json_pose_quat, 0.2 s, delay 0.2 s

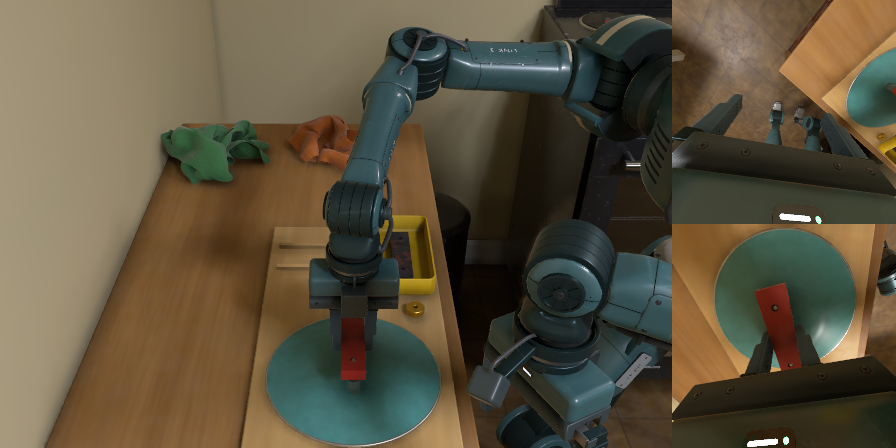R 545 -130 80, 0 0 -100, -89 45 -1, 31. L 514 174 193, 0 0 -100, 0 -100 0, 110. Base. Camera 874 495 752, -36 -74 -57, -90 44 -1
{"right": {"position": [0.545, -0.130, 0.080], "rotation": [0.001, -0.525, 0.851, -0.002], "gripper": 0.031}, "left": {"position": [0.514, 0.174, 0.193], "rotation": [0.000, 1.000, 0.000, 0.000], "gripper": 0.110}, "base": [0.000, 0.000, 0.000]}

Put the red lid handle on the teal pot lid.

{"right": {"position": [0.545, -0.130, 0.070], "gripper": 0.023}}
